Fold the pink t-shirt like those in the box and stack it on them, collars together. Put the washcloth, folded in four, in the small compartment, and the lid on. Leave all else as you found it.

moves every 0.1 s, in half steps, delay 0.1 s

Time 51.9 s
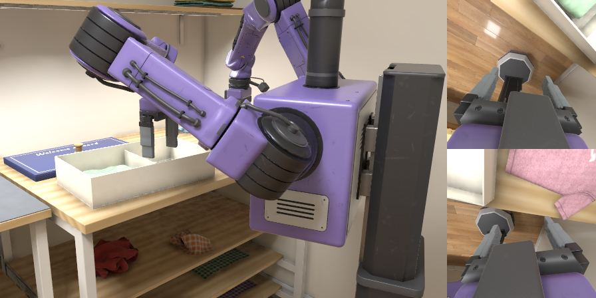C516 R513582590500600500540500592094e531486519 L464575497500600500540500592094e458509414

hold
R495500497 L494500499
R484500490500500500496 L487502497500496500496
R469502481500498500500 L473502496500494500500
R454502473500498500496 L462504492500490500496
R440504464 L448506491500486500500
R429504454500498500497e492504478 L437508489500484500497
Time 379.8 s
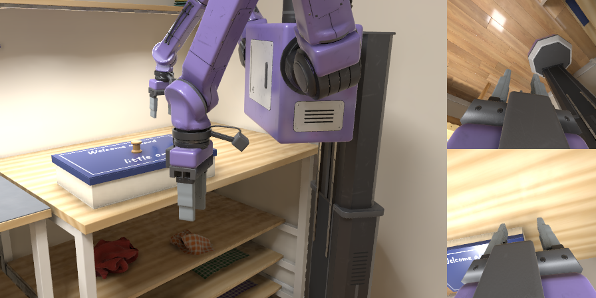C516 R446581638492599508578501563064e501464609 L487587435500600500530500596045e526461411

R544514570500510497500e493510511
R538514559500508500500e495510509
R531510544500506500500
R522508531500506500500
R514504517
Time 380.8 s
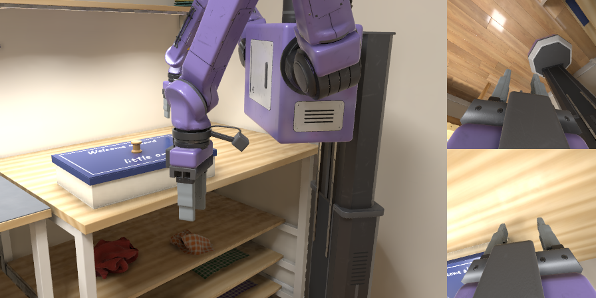C516 R455585653494599508583500556064e500466612 L487587435500600500530500596045e526461411

hold
hold
hold
hold
hold
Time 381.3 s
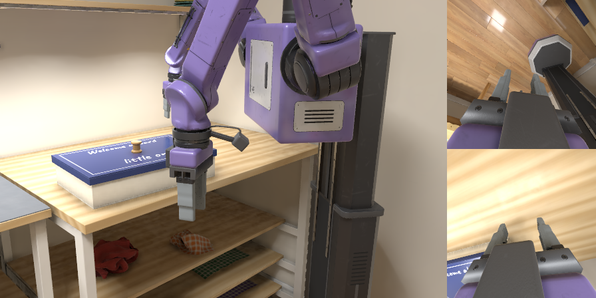C516 R455585653494599508583500557064e500466612 L487587435500600500530500596045e525461411

done
